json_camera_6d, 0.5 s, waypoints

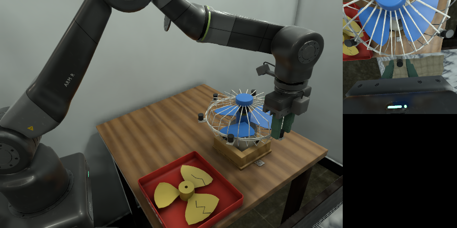R 290 44 614, 11 83 55, 85 -36 38, 33. Camera 571, -11 -83 -55
{"arm": {"position": [0.290, 0.044, 0.614], "rotation": [-0.512, -0.429, 0.744, 0.852, -0.363, 0.377], "gripper": 0.033}}

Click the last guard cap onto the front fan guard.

{"arm": {"position": [0.275, -0.011, 0.569], "rotation": [-0.512, -0.429, 0.744, 0.852, -0.363, 0.377], "gripper": 0.052}}
